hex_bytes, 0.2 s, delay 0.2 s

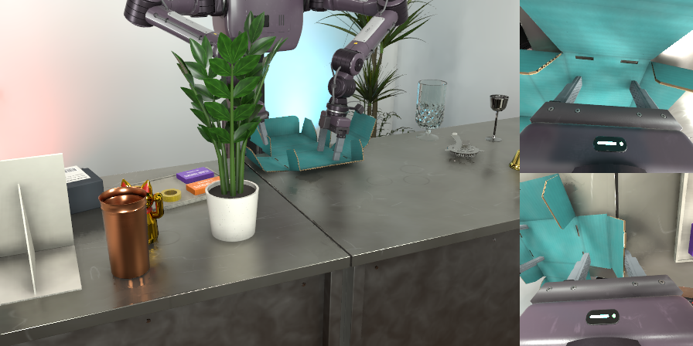R -23 530 1629, 23 97 9, -89 24 -38, 61. L 208 587 1722, -18 98 -7, 39 0 -92, 90. Base. Camera 603, 0 36 93, 100 1 0

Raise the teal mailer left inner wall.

7FD81481080A8117FDFF87FA8018028008008002DF800800800
